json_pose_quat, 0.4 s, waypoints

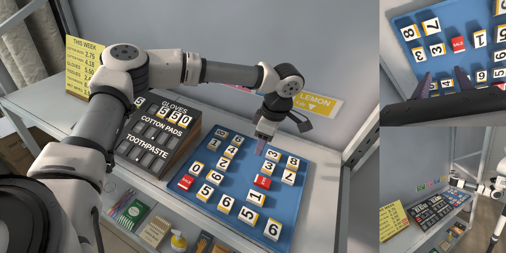R 786 -126 103, 2 1 -100, -100 5 -2, 54. Base. Camera 277 -149 567, 66 36 -66, 50 -87 2
{"arm": {"position": [0.786, -0.126, 0.103], "rotation": [0.009, -0.691, 0.723, -0.004], "gripper": 0.054}, "base": [0.000, 0.000, 0.000]}

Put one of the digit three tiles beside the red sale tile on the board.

{"arm": {"position": [0.794, -0.167, 0.051], "rotation": [0.004, -0.688, 0.725, 0.000]}}
